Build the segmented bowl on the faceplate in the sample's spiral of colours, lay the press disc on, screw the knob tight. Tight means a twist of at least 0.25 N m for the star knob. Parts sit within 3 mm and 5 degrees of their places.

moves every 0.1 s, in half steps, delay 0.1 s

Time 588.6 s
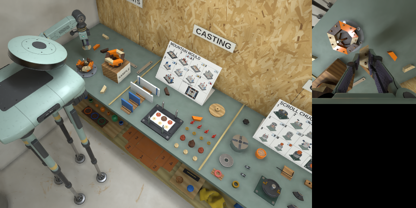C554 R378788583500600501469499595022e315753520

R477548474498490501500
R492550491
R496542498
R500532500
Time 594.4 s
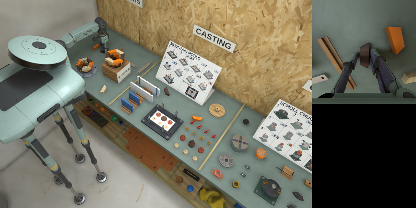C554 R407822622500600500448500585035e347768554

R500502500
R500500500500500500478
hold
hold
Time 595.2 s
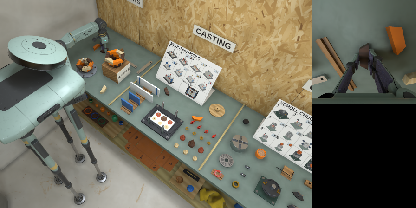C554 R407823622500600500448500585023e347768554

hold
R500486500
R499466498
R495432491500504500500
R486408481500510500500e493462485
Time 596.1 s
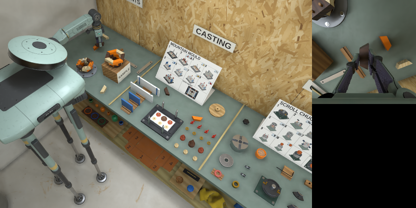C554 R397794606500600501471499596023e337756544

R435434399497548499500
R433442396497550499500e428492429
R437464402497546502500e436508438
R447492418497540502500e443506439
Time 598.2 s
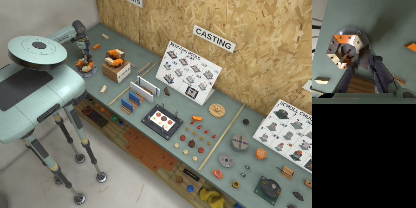C554 R380803580500600500514500599023e313760522

R500512500
R500510500
hold
hold
R498502501500500500510
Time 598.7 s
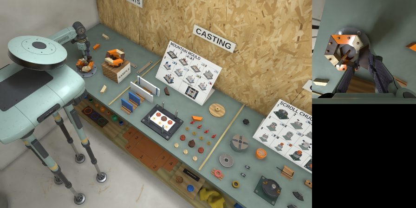C554 R380804580500600500514500599023e313761522

R498502501500500500508
hold
hold
R502490499
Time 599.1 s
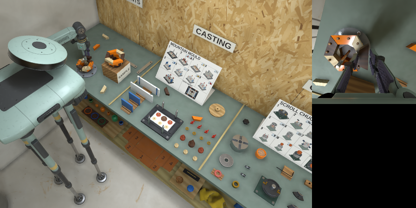C554 R380804580500600500514500599031e313761522

R500472500
R500444500
R501418502
R502406511500510500509
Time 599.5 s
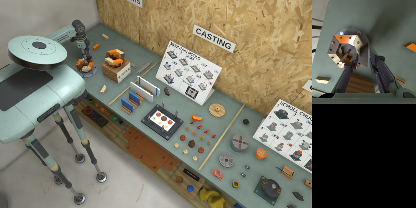C554 R380797580500600500514500599031e315756521

R503412524500526500500e529474524
R505436539500544500500
R508462554501560502500
R508486563499568503500e538490538
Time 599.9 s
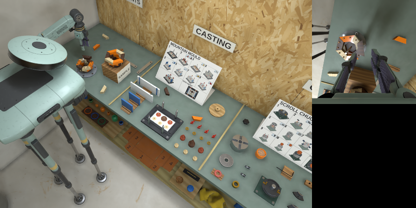C554 R381780586501600500535499594040e321753528

R509502567499572503500e538494538
R509512567500574500500e534510540
R509522567502574499500e532522544
R508528566502572499500e531510535
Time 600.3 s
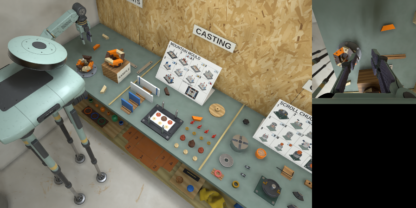C554 R383782601500600499580500560040e329754537

R509530567503574501500e534504533
R509532567503574501500
R507536569503574501500
R507542569501574502500
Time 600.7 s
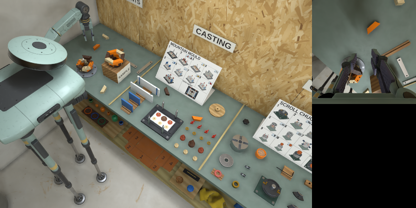C554 R384787613500600500598500518040e336757544

R509546567501572502500
R510554565502570499500
R507566564502568499500
R505574553503558501500
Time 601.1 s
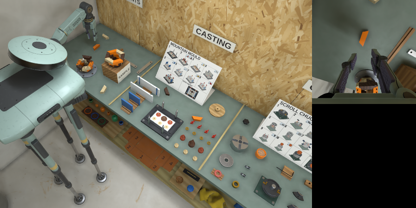C554 R386796626500600499595499468040e345763552

R505570535503536501500
R502560515503518501500
R500550504
R500540500
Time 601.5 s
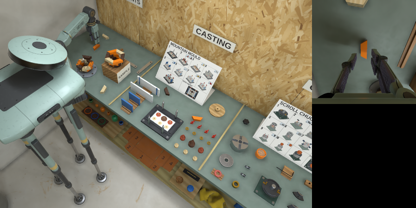C554 R387811632500600500584500446040e346770554

R500530500
R500518500
hold
hold
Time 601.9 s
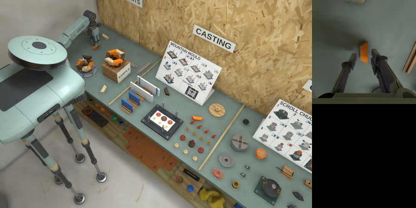C554 R387815632500600501585500447040e345772554

hold
R501508502
R501520502
R501530502
R500532500500498500495
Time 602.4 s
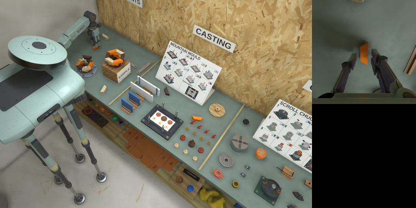C554 R387818633500600501585500447040e344774554

R500526500
R500518500
hold
hold
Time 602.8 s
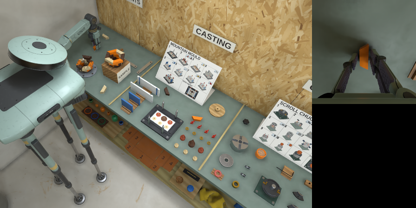C554 R387823633500600501585500447035e344776554

R500500500500500500478
hold
hold
hold
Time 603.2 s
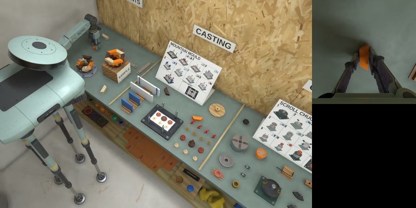C554 R387823633500600501585500447023e344776554

hold
hold
hold
hold
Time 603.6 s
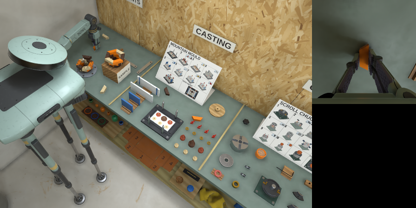C554 R387823633500600501585500447022e344776554

R500486500
R499468498
R501440490500498500500
R503418479500492500500
R504404450500478500500e480434472
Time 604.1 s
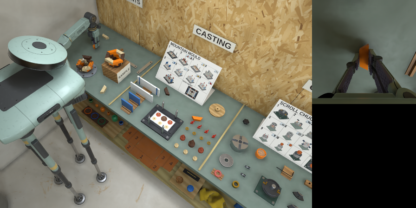C554 R387812631500600501586501449022e344770553

R504406420499464498500e459432457
R505418398497454499500e447440446
R506430388497450499500
R508438380497446499500
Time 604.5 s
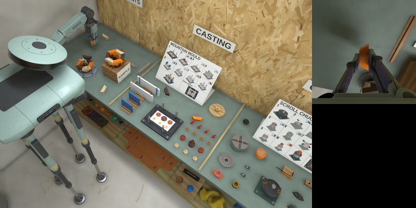C554 R388796615500600501596500472022e334757543

R509446377497444499500
R510450372497442499500e453472440
R507462375497444499500e457488446
R507482385496448498500e460502454
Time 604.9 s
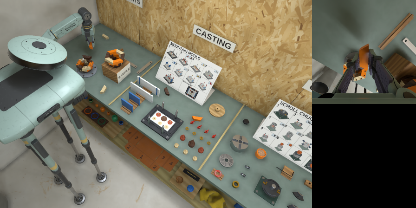C554 R390784587500600502599500515022e324751530

R505504403496456498500e464506461
R506528437497470499500e474512476
R503542467497484499500
R503548489
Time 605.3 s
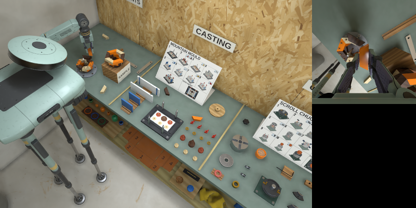C554 R391788572500600501593500537022e319753524

R499542498
R500532500
R500522500
R500512500
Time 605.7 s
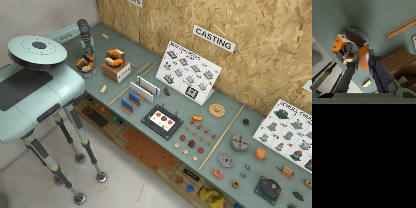C554 R391795572500600500593500538022e317756524

hold
hold
hold
R501510502
R501520502
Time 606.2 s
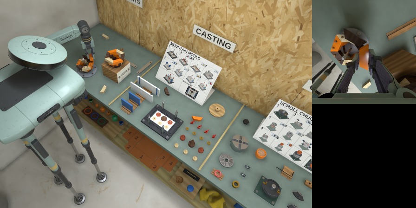C554 R391796572500600500593500538022e317756524

R498526501
R494524499
R496520498
R499518498
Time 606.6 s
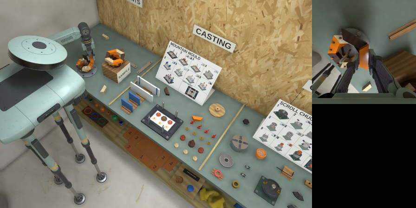C554 R390801572500600500593500538022e316759524

R500516500
R498512501
hold
R499502498
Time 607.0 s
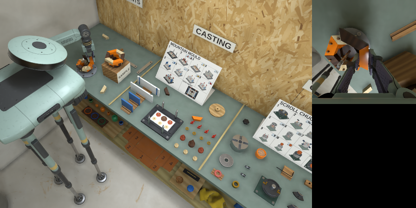C554 R390804572500600500593500537022e315760524

hold
hold
R500502500500500500510
R500502500500500500508
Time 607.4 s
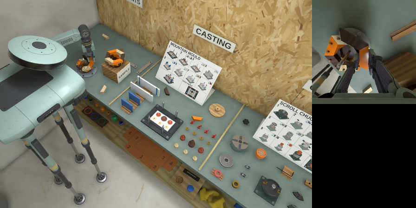C554 R390804572500600500593500537023e315760524

hold
R500502500
R500496500
R500486500
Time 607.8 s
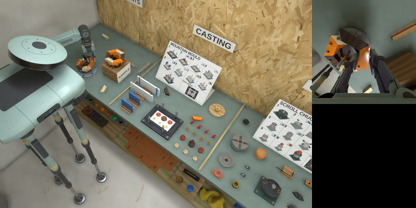C554 R390804572500600500593500537031e315760524

R500470500
R500450500
R500444500
R500448500
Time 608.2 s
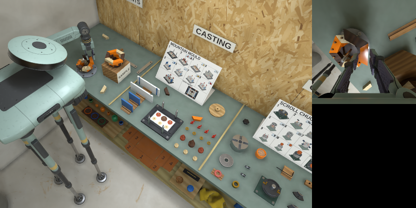C554 R390795572500600501593499537031e316756524

R500462500
R500476500
R500488500
hold
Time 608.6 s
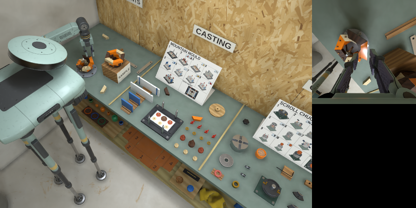C554 R390790572500600500593500538031e318753523

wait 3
B501501501
B504506510
B509515525
B515525541
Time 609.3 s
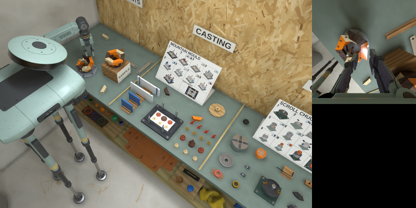C554 R385789576500600501592500540031e314753525

B519532552
B521534555
B519530549
B514523538
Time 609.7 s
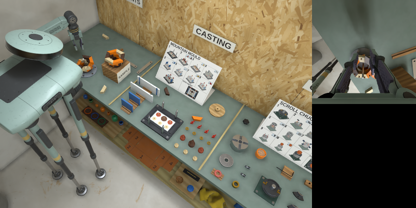C554 R357790594500600500585500553031e295753533

B507512521
hold
hold
hold
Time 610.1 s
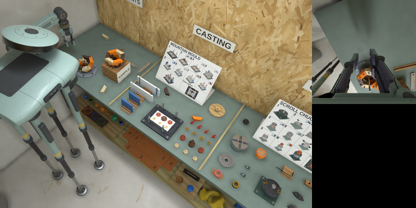C554 R350790597500600500583499556031e290753534

hold
hold
hold
R502488503
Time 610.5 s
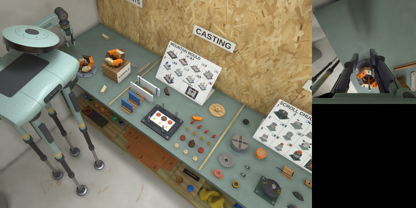C554 R350790597500600500583500556031e290753534

R506474510500498500509
R526466534500496500500e526488543
R544466560500494500500e540498576
R561482587500490500500e559496595
